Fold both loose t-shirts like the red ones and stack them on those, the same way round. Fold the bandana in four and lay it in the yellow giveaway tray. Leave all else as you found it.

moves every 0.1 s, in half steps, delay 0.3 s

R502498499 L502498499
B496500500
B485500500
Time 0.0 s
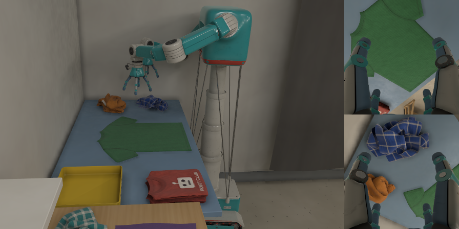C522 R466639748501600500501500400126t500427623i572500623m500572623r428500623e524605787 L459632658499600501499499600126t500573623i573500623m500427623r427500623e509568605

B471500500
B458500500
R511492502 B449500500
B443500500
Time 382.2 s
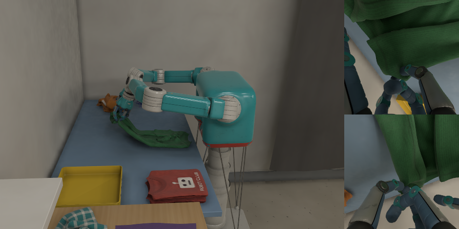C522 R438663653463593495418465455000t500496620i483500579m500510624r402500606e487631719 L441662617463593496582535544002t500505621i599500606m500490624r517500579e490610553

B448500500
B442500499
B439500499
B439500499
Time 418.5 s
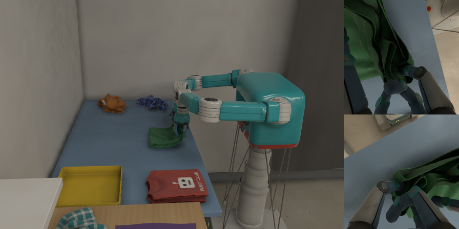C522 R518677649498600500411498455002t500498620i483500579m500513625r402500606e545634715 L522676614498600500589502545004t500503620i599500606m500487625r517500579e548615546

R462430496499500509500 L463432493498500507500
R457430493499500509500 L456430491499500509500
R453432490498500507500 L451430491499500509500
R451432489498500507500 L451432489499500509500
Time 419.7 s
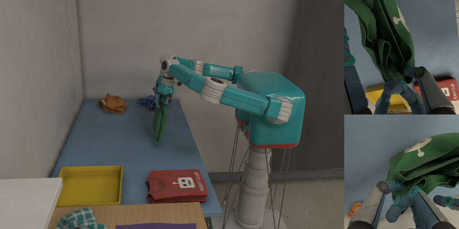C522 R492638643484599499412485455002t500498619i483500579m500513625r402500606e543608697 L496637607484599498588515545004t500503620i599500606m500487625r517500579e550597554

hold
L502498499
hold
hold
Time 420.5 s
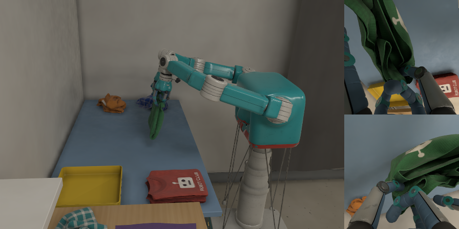C522 R490635642483599498412484455002t500498619i483500579m500513625r402500606e543606695 L494634607483599498588516545004t500503620i599500606m500487625r517500579e551596555

hold
hold
hold
hold
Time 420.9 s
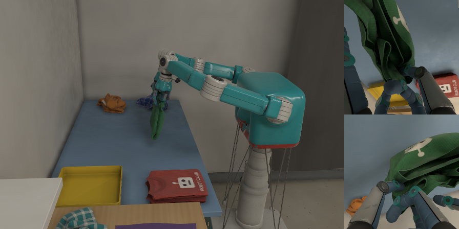C522 R490635642483599498412484455002t500498619i483500579m500513625r402500606e543606695 L494634607483599498588516545003t500503620i599500606m500487625r517500579e551596555

hold
hold
hold
hold
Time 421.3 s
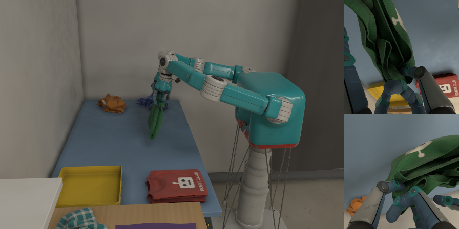C522 R490635642483599498412484455002t500498619i483500579m500513625r402500606e543606695 L494634607483599498588516545004t500503620i599500606m500487625r517500579e551596555

hold
R522496496500504500500 L518496495500502500500
R541494490500506500500 L533494491500506500500
R556492485500508500500e502488523 L546492486500508500500
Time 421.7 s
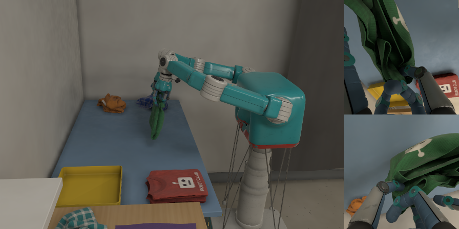C522 R490635642483599498412484455002t500498619i483500579m500513625r402500606e543606695 L494634607483599498588516545004t500503620i599500606m500487625r517500579e551596555

R566490483500510500500e506472526 L554490485500510500500
R574490482500512500500e507470523 L562490482500510500500
R583490481500512500500e508470521 L568490482502512499500
R590490478499512498500e509466512 L572490481502514499500
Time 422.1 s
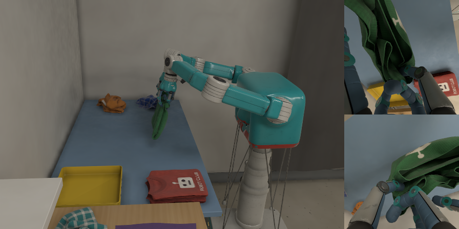C522 R499635640483599499410484459002t500498619i483500579m500513625r402500606e543606698 L501634605483598499590516541004t500503620i599500606m500487625r517500579e552595550

R594490476499514498500e510466503 L576490479499514498500
R598490475500516500500e512460498 L579488478499514498500e526486451
R599488474500516500500e513462489 L579488478500514500500
R599488474499514498500e511470483 L579488478500514500500
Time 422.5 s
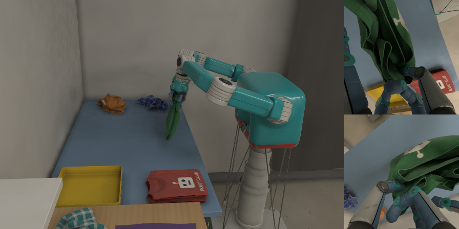C522 R517633635483599501407484468002t500498619i483500579m500513625r402500606e545599702 L516632601482598501593516532003t500503620i599500606m500487625r517500579e555593538

R596490476499514498500 L577490478500514500500
R590490478500514500500 L572490481502514499500
R586492479500512500500 L570490481502512499500
R580492480500512500500 L564490482499512498500
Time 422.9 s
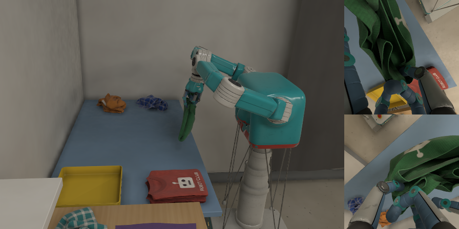C522 R538631630483599502404484478002t500498619i483500579m500513625r402500606e548591700 L533631595482598502596517522003t500503620i599500606m500487625r517500579e561591527

R568492482500510500500 L554490485499510498500
R558492484500508500500 L547492488500508500500
R547494488499508498500 L537494490500506500500
R528496494 L521494494500504500500
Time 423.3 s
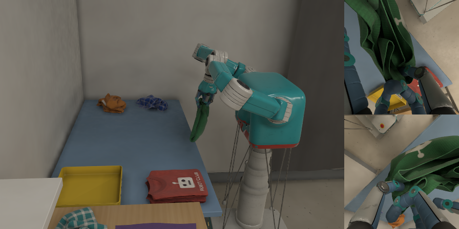C522 R557630625483598504402483488002t500498620i483500579m500513625r402500606e550585692 L548629591483598504598516512003t500503620i599500606m500487625r517500579e567589519

L508496499
hold
hold
hold
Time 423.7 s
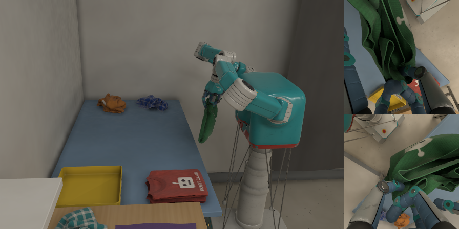C522 R564629623484599505402484492002t500498620i483500579m500513625r402500606e551584689 L553628589483598505598517509003t500503620i599500606m500487625r517500579e569588516

hold
hold
B500500503
B500500510
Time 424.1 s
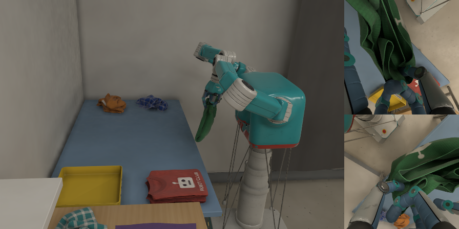C522 R564629623484599504402484492002t500498620i483500579m500513625r402500606e551584689 L553628590483598505598517509003t500503620i599500606m500487625r517500579e569588516

B500500520
L504496499 B500501530
R504496499 B500502538
L502498499 B500503545
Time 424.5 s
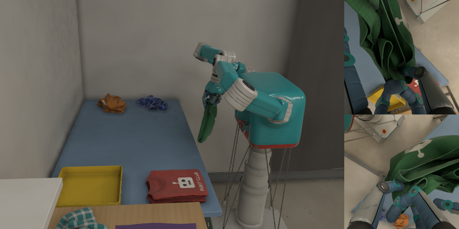C522 R563630622484599504402484490002t500498620i483500579m500513625r402500606e551584689 L553629589483598504598516511003t500503620i599500606m500487625r517500579e570588516

B500504552
R502498499 L501498497 B500506559
B500508564
B500510568
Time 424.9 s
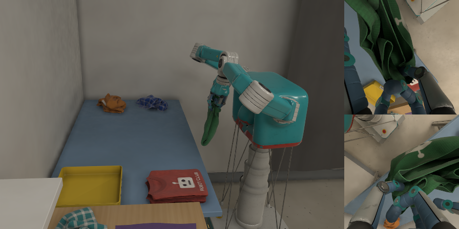C522 R565629614483599502404484477002t500498620i483500579m500513625r402500606e543584677 L560628579482598502596517524003t500503620i599500606m500487625r517500579e588589509

R500498500 B500512572
B501514576
B501517578
B502519578
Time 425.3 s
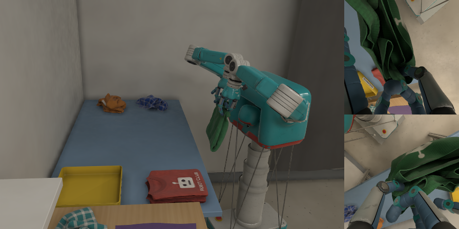C522 R569629603483599499410484460002t500498620i483500579m500513625r402500606e537584664 L570628568482598499590517541003t500503620i599500606m500487625r517500579e606589505

R500498500 B502522579
L502498499 B504524578
B504527575
B505529567
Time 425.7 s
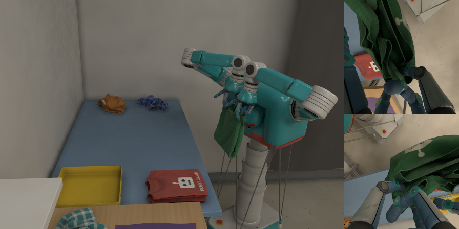C522 R578629589484599494424484437002t500498620i483500579m500513625r402500606e531584637 L589628556483598494575517564003t500503620i599500606m500487625r517500579e644589505

B504532560
B504534554
B504537547
B503538544
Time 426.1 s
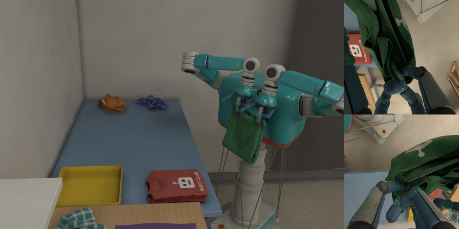C522 R587629578486599491440484422002t500498620i483500579m500513625r402500606e530584617 L605628548485598491559517579003t500503620i599500606m500487625r517500579e666589509

B503541533
B502542527
B501544519
B500546511
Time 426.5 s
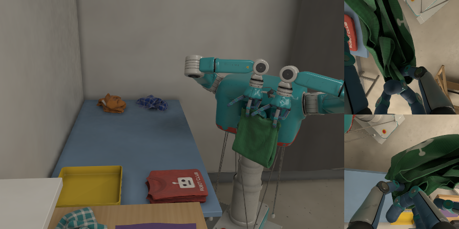C522 R596629570488599489456484412002t500498620i483500579m500513625r402500606e533584594 L620629544487598488543517589003t500503620i599500606m500487625r517500579e691589520

R500496504498500501500 L500496504 B500546513
B500547507
B503548497
B513548495
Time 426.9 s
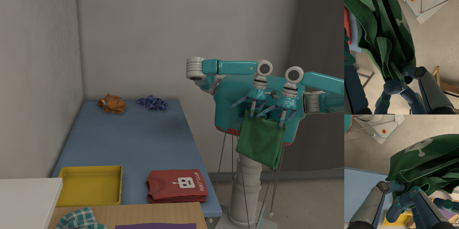C522 R599629568488599487462484409002t500498620i483500579m500513625r402500606e535584588 L624628543488598487537517591003t500503620i599500606m500487625r517500579e697589524

B526548486
R497500493 B537547481
L495500493 B546546479
Le503494503 B553545478
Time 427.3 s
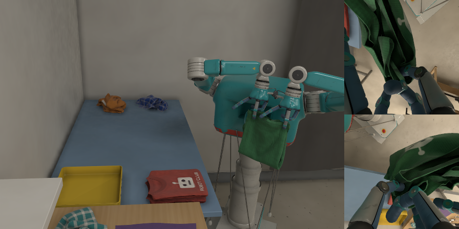C522 R600629563488598486465483408002t500498620i483500579m500513625r402500606e535583582 L626628540488598486534517592003t500503620i599500606m500487625r517500579e698589523

B560544478
B562543478
B561542478
B558541477
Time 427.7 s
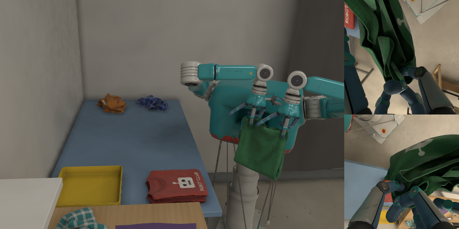C522 R591629543489598487465483408002t500498620i483500579m500513625r402500606e527583563 L617628519488598486534517593003t500503620i599500606m500487625r517500579e691588505

B552540477
L500496504 B543539477
B532539477
B519539477
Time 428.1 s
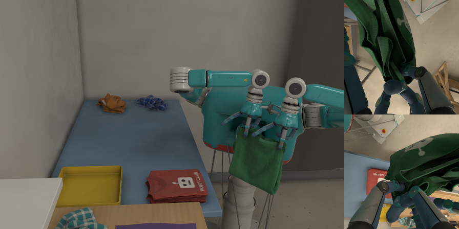C522 R580629518489598487465484408002t500498620i483500579m500513625r402500606e517583539 L606629495488598487534516593003t500503620i599500606m500487625r517500579e681588481

B508539475
B501539468
B498538465
B497536470
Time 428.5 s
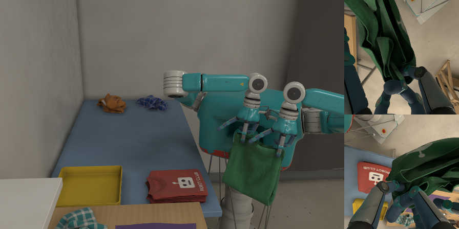C522 R575629508488598487464484408002t500498620i483500579m500513625r402500606e510583526 L600629484488598487535517592003t500503620i599500606m500487625r517500579e673588467

R500498500 B497535467
B498534454
B498532446
B497530436
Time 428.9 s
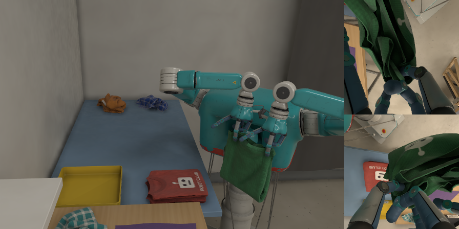C522 R568629512487598489453484413002t500498620i483500579m500513625r402500606e506584538 L590629484486598488546517587003t500503620i599500606m500487625r517500579e660588458

R500498500 L498498501 B497528427
B498525433
B499522433
B499520427
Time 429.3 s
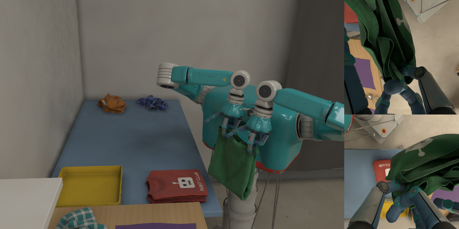C522 R560629518485598491438484423002t500498620i483500579m500513625r402500606e503583552 L577629488485598491561517578003t500503620i599500606m500487625r517500579e645588451

B499518428
B500515436
R502498499 B501513444
B502511448
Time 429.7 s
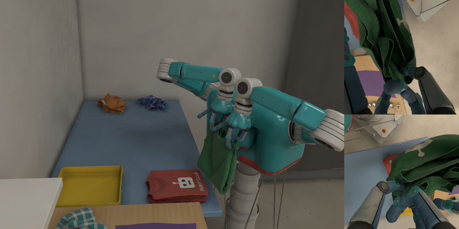C522 R550629530483598494422484439002t500498620i483500579m500513625r402500606e504583579 L559628496483598495577517561003t500503620i599500606m500487625r517500579e613588444

B502509456
B502508469
B503506483
L504498499
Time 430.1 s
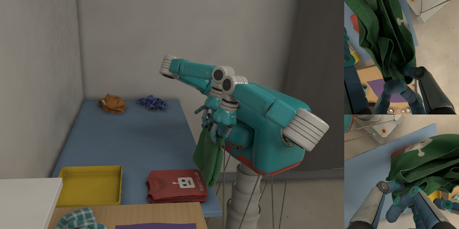C522 R545629538483598497414484451002t500498620i483500579m500513625r402500606e507583593 L550628503482598497585517550003t500503620i599500606m500487625r517500579e595588443

L504496500
hold
hold
hold
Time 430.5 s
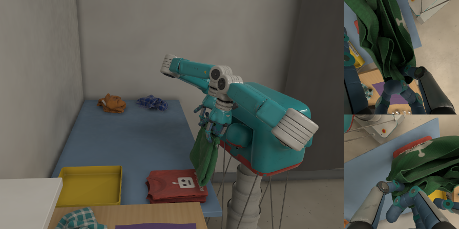C522 R544629539483598498413484454002t500498620i483500579m500513625r402500606e507583595 L548629504482598498587517547003t500503620i599500606m500487625r517500579e592588443

hold
hold
hold
B500500500
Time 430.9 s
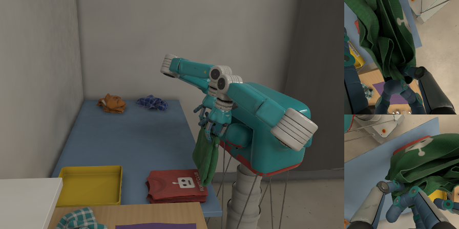C522 R544629539483598498413484454002t500498620i483500579m500513625r402500606e507583595 L548628504482598498587517547003t500503620i599500606m500487625r517500579e592588443

hold
hold
hold
hold
